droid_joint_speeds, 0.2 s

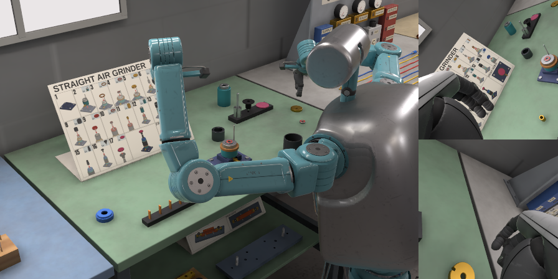R joints 121 77 -92 125 62 -106 101, 500 -423 70, 1 1 -100, 49 -87 0, 31, tips 16 15 107, 16 79 108, 6 44 74. L joints 113 59 -34 94 102 -111 -1, 491 328 291, 0 -1 -100, -71 71 0, 56, tips 15 -12 124, 21 -82 125, 4 -83 125. Torso joints 116. Base. Camera -268 1244 861, 51 -72 -48, -82 -57 -1

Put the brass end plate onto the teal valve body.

[-0.06, -0.08, 0.00, -0.10, 0.01, -0.15, 0.30, 0.67, 0.000, 0.000, 0.000, 0.000, 0.000, 0.000, 0.000, 0.000, 0.000, 0.00, 0.00, 0.00, 0.00, 0.00, 0.00, 0.00, 0.42, 0.000, 0.000, 0.000, 0.000, 0.000, 0.000, 0.000, 0.000, 0.000, 0.000, 0.000, 0.000, 0.00]
